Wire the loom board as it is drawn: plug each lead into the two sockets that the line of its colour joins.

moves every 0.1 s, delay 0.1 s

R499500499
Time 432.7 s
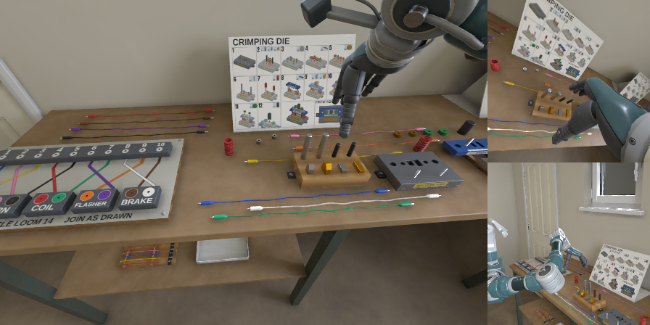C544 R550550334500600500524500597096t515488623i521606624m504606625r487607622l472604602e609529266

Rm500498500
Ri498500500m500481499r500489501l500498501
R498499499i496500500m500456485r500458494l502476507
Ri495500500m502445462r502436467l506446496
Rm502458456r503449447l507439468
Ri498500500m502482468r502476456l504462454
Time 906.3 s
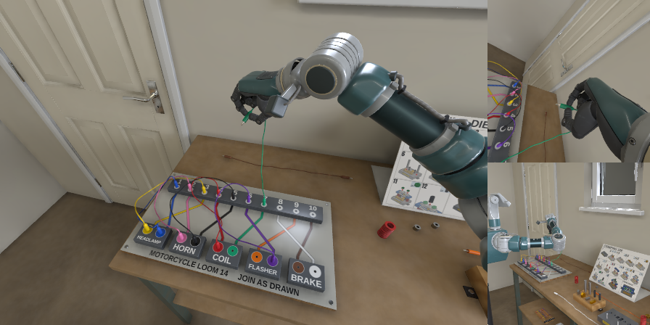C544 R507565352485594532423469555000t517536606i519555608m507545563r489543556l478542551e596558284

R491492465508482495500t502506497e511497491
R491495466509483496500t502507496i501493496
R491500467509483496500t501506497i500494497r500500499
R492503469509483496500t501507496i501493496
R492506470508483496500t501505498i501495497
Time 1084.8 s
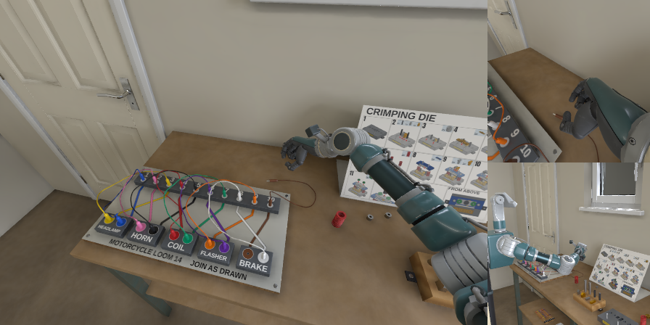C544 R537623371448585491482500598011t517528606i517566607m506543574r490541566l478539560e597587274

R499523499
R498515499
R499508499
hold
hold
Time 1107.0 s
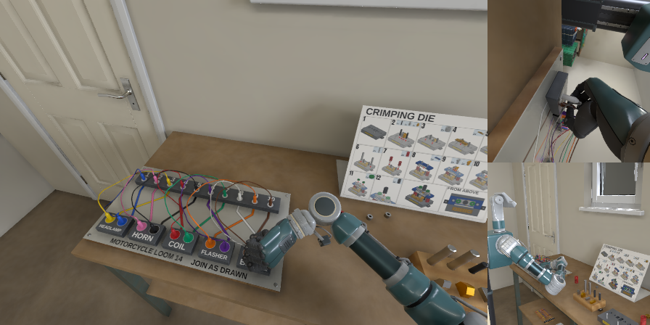C544 R504632304418551527467498406000t514539604i518557608m506545563r490542556l478542551e598610252

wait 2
R499504499501500499500
R499501499502500498500
R499500499
R499500499
R499500499501500500500
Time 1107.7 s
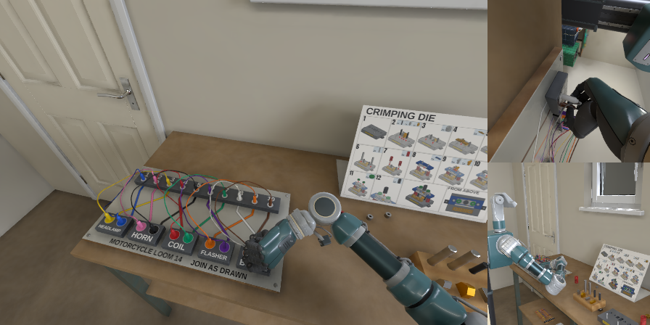C544 R504632304419552528467499406000t515539605i518556608m506545563r490542556l478542551e598610252

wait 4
Rt503514492i503485491
Rt500500499i500499500
Rt500499500i500501500
Rt500498500i500502500
Rt500498500i500502500
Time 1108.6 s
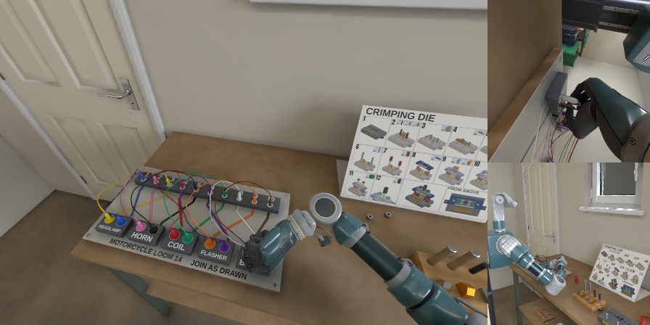C544 R504632304419551528467500406000t515537605i518558609m506545563r490542556l478542551e598610251

Rt500498500i499502500
Rt501491500i499508499m500499504r500500503l500499503
Rt501487502i498514499m500498507r500499503
Rt500484502i498516499m500498508r500498507l501498506
Rt499488502i499512500m500500506l500499503
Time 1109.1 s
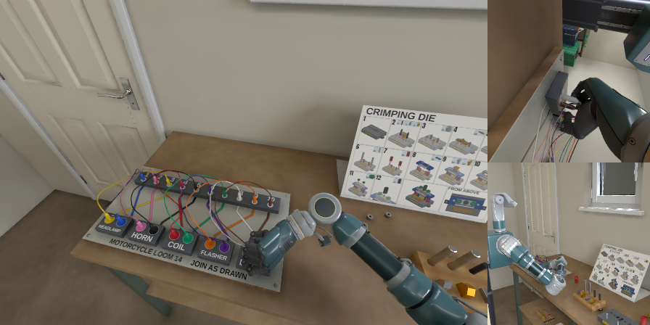C544 R504632304419551529467500406015t516525606i517569608m506543568r490541559l478541553e598610251

Rm500501504l500500503
Rt500497500m500501503r500500502l500500502
Rr500500502
Rr500500502
Rt501500500r500500502l500500501
hold
R503497498
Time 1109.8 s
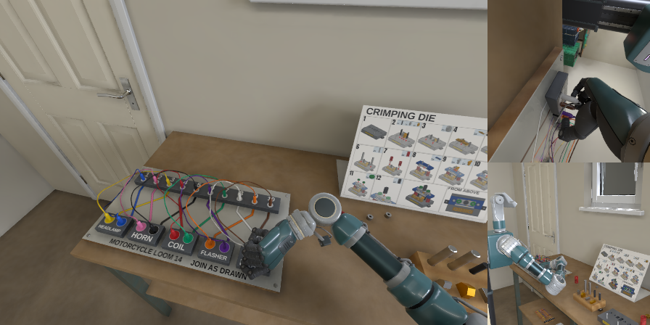C544 R504632304419551529467500406030t516516607i516578608m506544574r490540566l478540558e598610251

R510491495l501499501
R516484494500501499500
R519477494e518485493
R517467498499503498500
R514457503499505498500
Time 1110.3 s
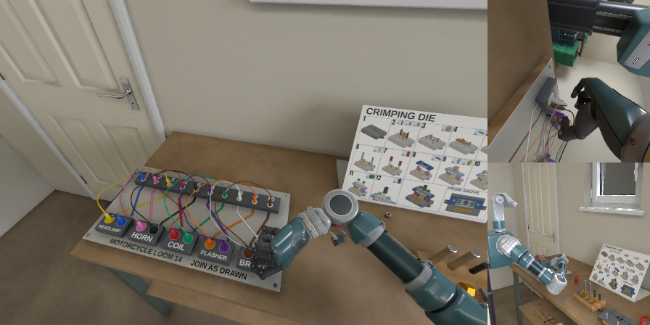C544 R511625302420552530465500406029t516516607i516578608m506544574r490540566l479539559e603606249

R513450506499507497500
R516449507498508496500
R523452508498508496500e517472502
R530457509498508496500
R535462508498508497500
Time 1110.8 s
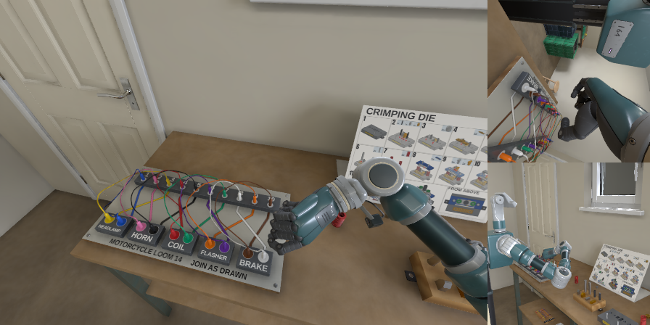C544 R522601306428558538453500412029t516516607i516578608m506544574r490540566l479539560e611595250

R536468507498508497500
R532474507498506497500
R524481505499504498500
R514489503499503499500
R506495501
